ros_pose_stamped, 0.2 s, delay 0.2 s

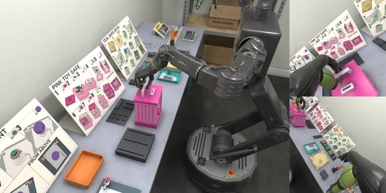R 301 -305 383, 1 0 -100, 92 39 1, 96, tips 15 -12 123, 21 106 124, 4 106 125, -13 107 122, -28 104 102. L 481 375 209, 0 2 -100, -99 -11 0, 18, tips 15 -30 125, 24 -62 126, 6 -63 126, -10 -42 57, -22 -41 52. Base. Camera 187 1210 880, 25 -73 -64, -95 -32 -1
right_pose: {position: {x: 0.3006, y: -0.3047, z: 0.3833}, orientation: {x: 0.553, y: 0.833, z: 0.002, w: 0.003}}
right_gripper: {position: 0.0960}
right_thumb: {thumb_x: 0.0150, thumb_y: -0.0120, thumb_z: 0.1231}
right_index: {index_x: 0.0211, index_y: 0.1057, index_z: 0.1242}
right_middle: {middle_x: 0.0040, middle_y: 0.1063, middle_z: 0.1253}
right_ring: {ring_x: -0.0125, ring_y: 0.1067, ring_z: 0.1216}
right_little: {little_x: -0.0281, little_y: 0.1044, little_z: 0.1022}
left_pose: {position: {x: 0.4811, y: 0.3750, z: 0.2094}, orientation: {x: -0.745, y: 0.667, z: 0.007, w: 0.005}}
left_gripper: {position: 0.0177}
left_thumb: {thumb_x: 0.0147, thumb_y: -0.0296, thumb_z: 0.1247}
left_index: {index_x: 0.0237, index_y: -0.0620, index_z: 0.1257}
left_middle: {middle_x: 0.0061, middle_y: -0.0626, middle_z: 0.1256}
left_ring: {ring_x: -0.0097, ring_y: -0.0422, ring_z: 0.0568}
left_little: {little_x: -0.0222, little_y: -0.0414, little_z: 0.0518}
base: {forward: 0.0000, left: 0.0000, turn_left: 0.000}

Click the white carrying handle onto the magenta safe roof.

right_pose: {position: {x: 0.3006, y: -0.3048, z: 0.3834}, orientation: {x: 0.553, y: 0.833, z: 0.002, w: 0.003}}
left_pose: {position: {x: 0.4777, y: 0.3797, z: 0.2512}, orientation: {x: -0.745, y: 0.666, z: 0.007, w: 0.006}}
left_gripper: {position: 0.0456}
left_thumb: {thumb_x: 0.0147, thumb_y: -0.0166, thumb_z: 0.1247}
left_index: {index_x: 0.0237, index_y: -0.0770, index_z: 0.1257}
left_middle: {middle_x: 0.0061, middle_y: -0.0777, middle_z: 0.1256}
left_ring: {ring_x: -0.0097, ring_y: -0.0402, ring_z: 0.0628}
left_little: {little_x: -0.0210, little_y: -0.0389, little_z: 0.0571}
